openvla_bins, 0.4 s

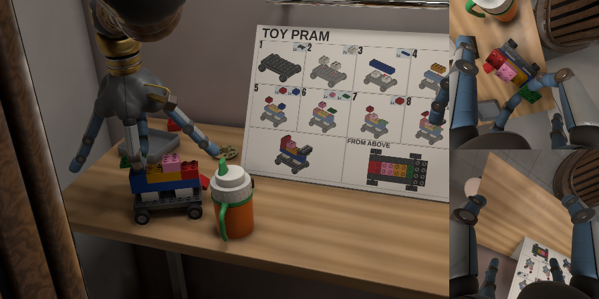R 413 -28 991, 10 87 48, -78 -23 58, 195, tips 0 -110 179, 109 0 179, 0 109 179, -109 0 179. L -150 19 1249, 11 87 48, 2 48 -87, 25, tips 0 23 162, 131 0 170, 0 -22 162, -125 0 174. Base. Camera 716, -10 -87 -48

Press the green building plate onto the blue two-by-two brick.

128 128 128 128 128 128 255 128 128 128 128 128 128 128 128 128 128 128 128 127 132 131 128 126 126 13 128 128 128 128 128 128 128 128 128 128 128 128 128 128 128
